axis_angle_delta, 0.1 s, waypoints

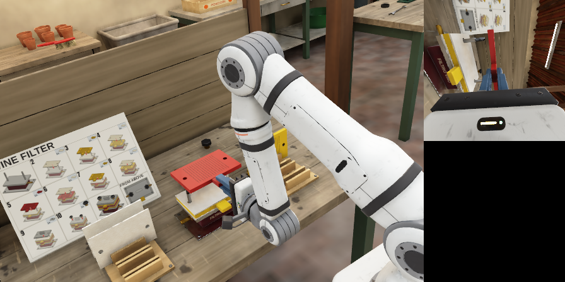R 149 -507 161, 7 -100 -1, -1 -1 100, 11. Base. Camera 498 213 771, -37 -78 -52, -86 49 -14

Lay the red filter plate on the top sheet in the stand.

position: 0.0 0.0 -0.5; rotation: -0.22 0.97 -0.06 0.3; gripper: 0.0
base: 0.0 0.0 0.0
